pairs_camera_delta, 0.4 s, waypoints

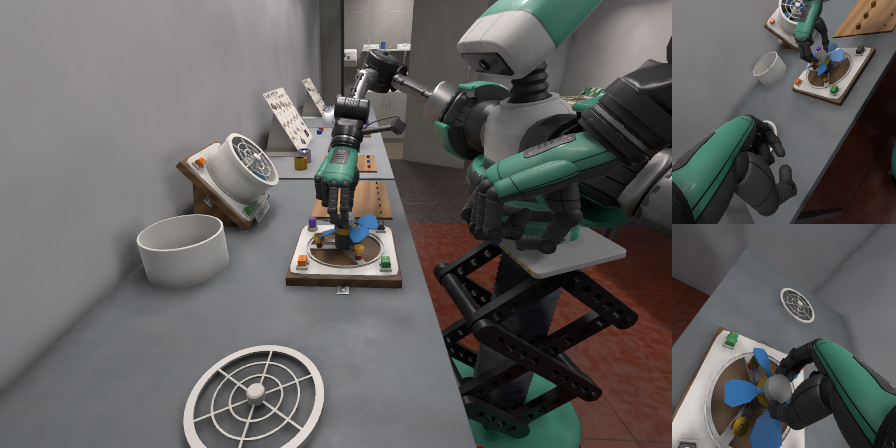R 18 -17 697, 1 90 43, -32 41 -85, 32, tips 15 23 124, 24 70 126, 6 69 125, -10 40 64, -21 40 58. L 186 29 369, 2 90 44, 87 20 -45, 4, tips 17 -33 106, 18 -60 108, 7 -43 74, -10 -40 66, -21 -39 60. Camera 1237, -1 -90 -43

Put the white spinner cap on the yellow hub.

R: position x=+0 y=+0 z=+0 rotation rx=+0.0 ry=+0.0 rz=+0.1 grip=-17 thumb thumb_x=+1 thumb_y=+12 thumb_z=-3 index index_x=-1 index_y=-7 index_z=-2 middle middle_x=+0 middle_y=-6 middle_z=-1 ring ring_x=+0 ring_y=+0 ring_z=-3 little little_x=+0 little_y=+0 little_z=-1 | L: position x=+0 y=+0 z=+0 rotation rx=+0.0 ry=+0.1 rz=-0.1 grip=+1 thumb thumb_x=+0 thumb_y=+0 thumb_z=+0 index index_x=+0 index_y=+0 index_z=+0 middle middle_x=+0 middle_y=+0 middle_z=+0 ring ring_x=+0 ring_y=+0 ring_z=+0 little little_x=-1 little_y=+0 little_z=-1
